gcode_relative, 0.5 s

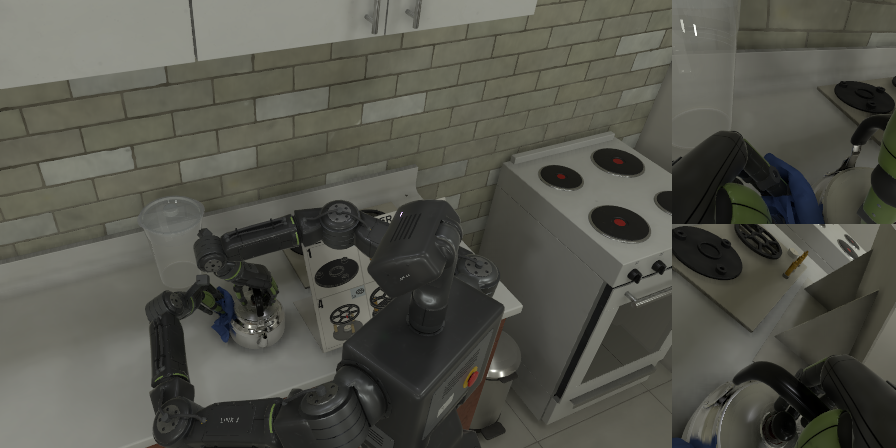R 493 -6 112, 1 2 -100, -35 -93 -2, 33, tips 15 23 124, 21 71 125, 4 71 125, -13 72 122, -28 74 110. L 563 32 67, -34 -58 -74, -86 51 0, 1, tips 5 -35 125, 21 -47 124, 3 -57 128, -13 -48 122, -28 -48 109. Base. Camera -308 676 1206, 49 -60 -63, -75 -66 5

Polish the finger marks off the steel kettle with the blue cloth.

T1 G91 G1 X-0.3 Y0.5 Z0.2 A0.0 B0.0 C0.0 S38.7
T2 G91 G1 X-31.8 Y26.0 Z0.8 A2.5 B-1.4 C9.5 S0.0
T2 M100 (thumb) 0.0 -2.8 -2.2
T2 M100 (index) 0.1 1.2 -0.6
T2 M100 (middle) 0.7 1.3 -1.2
